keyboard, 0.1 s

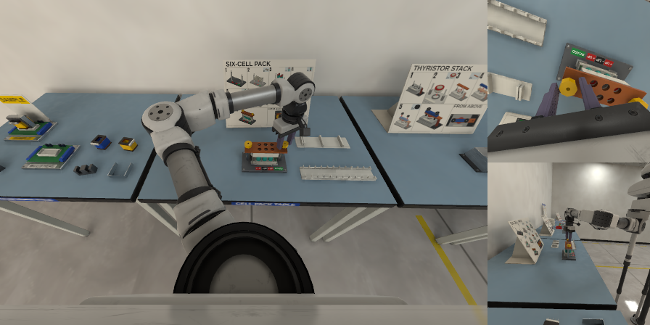R 157 472 446, 1 100 0, -87 0 -50, 37. Base. Head 0 53. Camera 1408, 0 80 60, 100 0 0

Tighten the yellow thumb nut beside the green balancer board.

> q12
